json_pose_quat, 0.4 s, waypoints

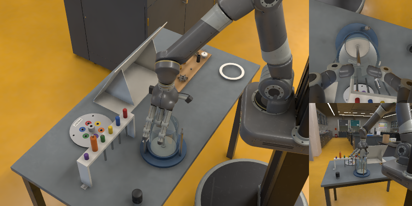R 461 134 199, 2 6 -100, 18 98 6, 24, tips 0 -25 158, 30 125 157, 0 22 160, -30 125 157. Base. Camera 291 1197 1431, 13 -67 -73, -98 -19 0
{"arm": {"position": [0.461, 0.134, 0.199], "rotation": [0.006, 0.088, 0.996, 0.030], "gripper": 0.024, "thumb": [0.000, -0.025, 0.158], "index": [0.030, 0.125, 0.157], "middle": [0.000, 0.022, 0.160], "ring": [-0.030, 0.125, 0.157]}, "base": [0.000, 0.000, 0.000]}

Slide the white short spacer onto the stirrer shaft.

{"arm": {"position": [0.461, 0.134, 0.203], "rotation": [0.004, 0.088, 0.996, 0.030], "thumb": [0.000, -0.025, 0.159]}}
